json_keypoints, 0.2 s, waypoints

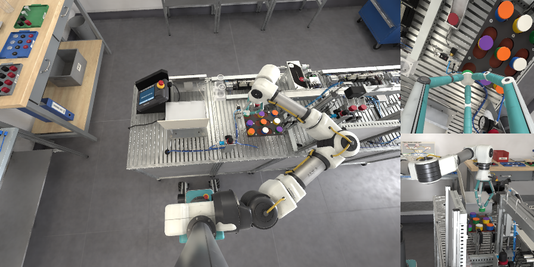R 536 -321 154, 0 1 -100, -100 1 0, 22, tips 0 -16 198, 16 9 199, -15 10 199. Camera 106 -14 978, 36 -2 -93, -8 -100 -1
{"arm": {"points": [536.2, -322.0, 273.8, 556.8, -321.4, 153.8, 515.3, -321.0, 153.8], "thumb": [0.0, -15.6, 198.2], "index": [15.5, 9.0, 199.2], "middle": [-14.8, 10.2, 198.9]}}

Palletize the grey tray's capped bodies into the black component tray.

{"arm": {"points": [537.4, -333.7, 257.0, 550.6, -333.8, 137.0, 524.1, -333.6, 137.0], "thumb": [0.0, 1.5, 192.1], "index": [-7.6, -4.9, 189.2], "middle": [8.2, -4.8, 188.9]}}
